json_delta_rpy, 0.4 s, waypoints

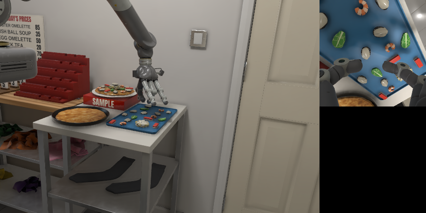R 669 -193 68, -9 -11 -99, -58 -80 14, 38, tips 0 -32 158, 30 125 156, 0 29 160, -30 125 156. Base. Camera -378 -673 379, 90 35 -27, 38 -92 6

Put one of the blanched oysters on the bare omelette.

{"arm": {"position": {"x": 3.0, "y": 9.1, "z": -24.7}, "rotation": {"roll": 0.0, "pitch": 0.0, "yaw": 0.5}, "thumb": {"thumb_x": 0.0, "thumb_y": 0.0, "thumb_z": 0.1}, "index": {"index_x": 0.0, "index_y": 0.0, "index_z": 0.2}, "middle": {"middle_x": 0.0, "middle_y": 0.3, "middle_z": -0.2}, "ring": {"ring_x": 0.0, "ring_y": 0.0, "ring_z": 0.2}}, "base": {"forward": 0.1, "left": 0.0, "turn_left": 0.0}}
